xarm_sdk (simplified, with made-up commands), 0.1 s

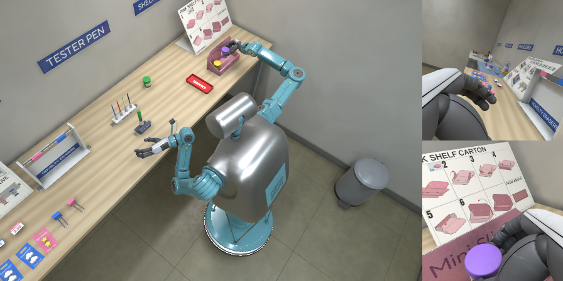R 596 -569 949, 62 41 -67, 54 -84 0, 39, tips 15 17 124, 21 72 125, 4 70 125. L 521 239 941, 86 34 -37, 27 -94 -21, 70, tips 15 -5 124, 21 -89 126, 4 -89 125. Base. Camera -124 655 2143, 28 -46 -84, -80 -60 5
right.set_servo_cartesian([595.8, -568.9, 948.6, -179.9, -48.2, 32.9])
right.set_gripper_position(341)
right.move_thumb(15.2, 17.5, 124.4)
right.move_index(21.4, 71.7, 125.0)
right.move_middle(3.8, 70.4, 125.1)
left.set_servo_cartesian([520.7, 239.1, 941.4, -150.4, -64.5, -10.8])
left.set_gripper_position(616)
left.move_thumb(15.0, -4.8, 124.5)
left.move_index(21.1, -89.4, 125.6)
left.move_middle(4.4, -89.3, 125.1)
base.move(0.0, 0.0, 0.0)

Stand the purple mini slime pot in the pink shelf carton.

right.set_servo_cartesian([597.7, -575.3, 946.3, -180.0, -48.1, 32.9])
right.set_gripper_position(213)
right.move_thumb(16.1, 31.8, 121.9)
right.move_index(21.1, 64.7, 123.6)
right.move_middle(4.0, 64.7, 123.4)
left.set_servo_cartesian([520.8, 239.4, 941.6, -150.5, -64.5, -10.8])
left.set_gripper_position(619)
left.move_thumb(15.1, -4.5, 124.4)
left.move_index(21.1, -89.6, 125.6)
